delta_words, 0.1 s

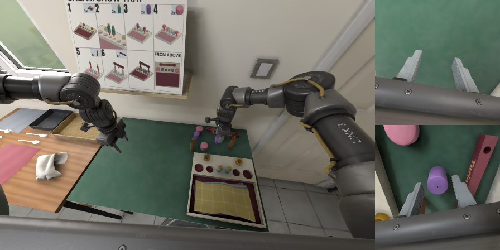R 189 608 442, 0 100 0, -9 0 100, 51. L -302 492 312, 0 100 0, 15 0 99, 55. Base. Head 3 49. Camera 1443, 0 75 66, 100 0 0

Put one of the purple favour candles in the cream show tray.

R down 12 tipaway 0 L right 0 B500500500
